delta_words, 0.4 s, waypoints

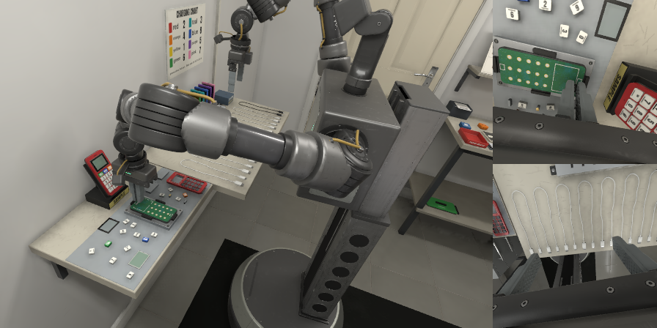R 11 369 992, 0 100 0, 23 0 97, 110. L -238 603 602, 1 100 0, -94 1 33, 5. Base. Camera 645, 8 59 80, 99 -14 0

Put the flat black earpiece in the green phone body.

R right 0 L left 6 down 3 near 1 tipaway 0 open 1 B500500500
